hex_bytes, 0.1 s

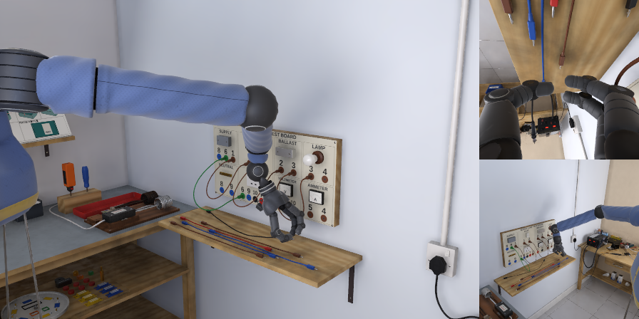R 179 675 1618, 47 87 -16, 62 -20 76, 16, tips 0 -20 158, 15 18 160, -15 18 160. Base. Camera 1577, 0 24 97, 100 1 0

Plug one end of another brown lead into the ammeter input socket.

86481589E7ED7C47FCE45800800800800800800800800800800800800
